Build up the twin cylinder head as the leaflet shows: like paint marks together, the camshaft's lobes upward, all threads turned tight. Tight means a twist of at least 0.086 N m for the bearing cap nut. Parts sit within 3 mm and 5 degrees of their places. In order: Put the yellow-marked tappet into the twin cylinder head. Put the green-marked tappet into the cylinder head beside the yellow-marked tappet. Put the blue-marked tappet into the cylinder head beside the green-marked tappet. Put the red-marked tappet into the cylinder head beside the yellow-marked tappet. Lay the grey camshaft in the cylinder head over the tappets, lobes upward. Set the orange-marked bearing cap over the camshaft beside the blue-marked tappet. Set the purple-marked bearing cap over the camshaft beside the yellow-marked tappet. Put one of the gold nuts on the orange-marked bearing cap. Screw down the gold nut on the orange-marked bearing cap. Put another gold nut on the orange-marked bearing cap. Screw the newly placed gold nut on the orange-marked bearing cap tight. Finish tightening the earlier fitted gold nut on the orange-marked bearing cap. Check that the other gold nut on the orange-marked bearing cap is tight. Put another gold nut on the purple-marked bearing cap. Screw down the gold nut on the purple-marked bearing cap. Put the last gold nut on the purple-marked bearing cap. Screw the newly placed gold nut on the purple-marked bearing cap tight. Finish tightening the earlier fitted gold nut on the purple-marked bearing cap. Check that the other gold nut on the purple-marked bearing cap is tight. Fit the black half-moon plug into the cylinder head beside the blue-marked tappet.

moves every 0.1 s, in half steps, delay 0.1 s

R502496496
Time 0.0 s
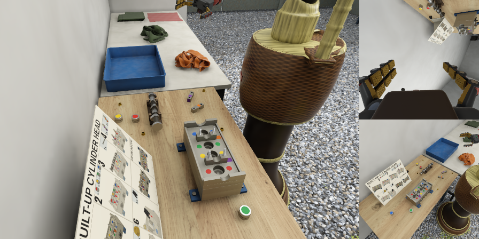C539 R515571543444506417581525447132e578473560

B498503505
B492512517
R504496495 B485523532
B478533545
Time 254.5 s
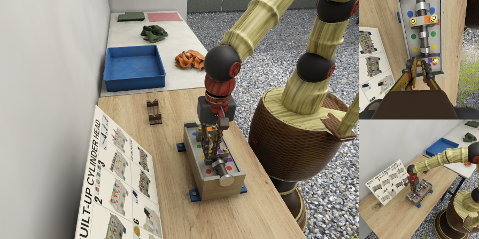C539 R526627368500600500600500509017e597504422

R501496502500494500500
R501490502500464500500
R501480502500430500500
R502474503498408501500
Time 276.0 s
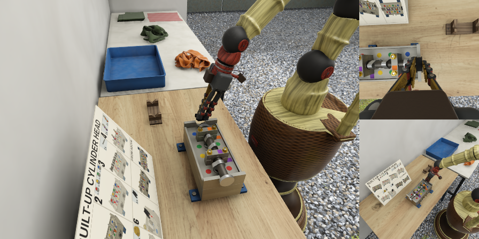C539 R524629416471595495482500598018e622498446

R501504502
R500512500502502499500
R500516500
R501516502
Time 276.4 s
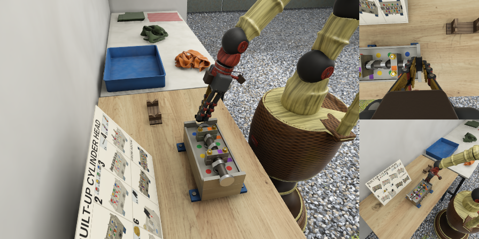C539 R524631416471596495483499598018e620498446

R502516503
R504522505
R504528505
R504536505
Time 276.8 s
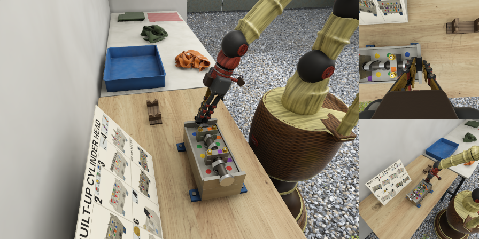C539 R524632415470595496483499599018e619499445

R504534505500500497500
R504524505
hold
hold
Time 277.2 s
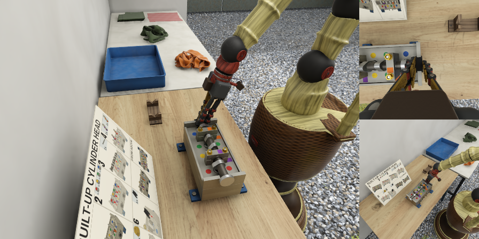C539 R524637416471596496483499599019e617500445

R500496503
R500494503500500500510
R500492503500500500505
hold
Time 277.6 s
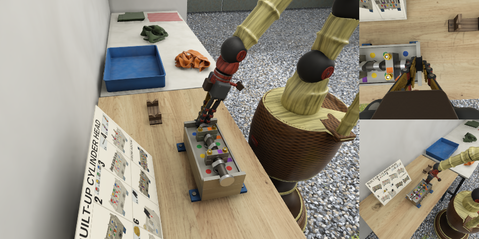C539 R524637416471596496483499599018e616500445

hold
hold
hold
R503494500
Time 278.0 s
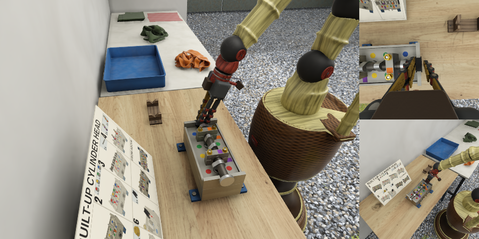C539 R524636416471596496483499599025e617500445

R503478500
R503456500498500501514
R506434495498496501500
R514426485498490504540
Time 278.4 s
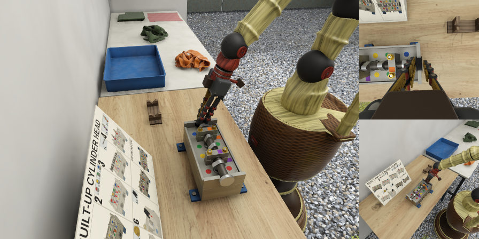C539 R524632415471596496483499599023e620498446

R525428469496482508540
R534432455494474509540
R539434449495470511540
R537436448494472512540
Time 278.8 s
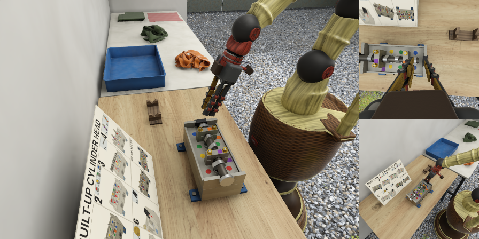C539 R528619411467594491474500596031e633496450

R532450459495478511540
R523464471496484508540
R512480486497490502540
R505492496499496498540
